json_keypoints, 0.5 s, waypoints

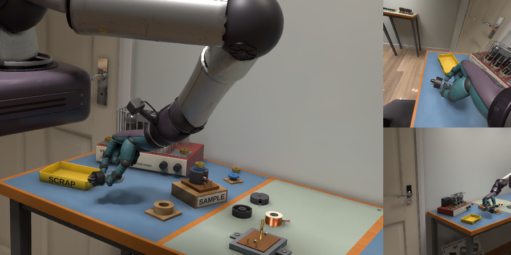R 347 96 62, -41 25 -88, 29 95 13, 13, tips 15 25 125, 16 62 125, 7 45 63, -10 42 56, -22 42 51. Camera -397 -735 473, 75 61 -26, 64 -76 7
{"arm": {"points": [396.5, 66.6, 166.9, 342.1, 80.6, 59.6, 351.6, 112.0, 64.0], "thumb": [15.4, 25.3, 124.5], "index": [16.1, 62.0, 125.1], "middle": [6.8, 44.6, 63.2], "ring": [-10.3, 41.8, 56.0], "little": [-21.9, 42.1, 51.1]}}

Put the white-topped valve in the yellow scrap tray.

{"arm": {"points": [388.4, 152.4, 201.2, 358.6, 195.4, 92.8, 373.9, 208.0, 95.4], "thumb": [17.6, 44.3, 119.5], "index": [18.4, 45.3, 119.2], "middle": [6.8, 44.7, 63.2], "ring": [-10.5, 42.1, 55.8], "little": [-21.4, 41.5, 51.7]}}
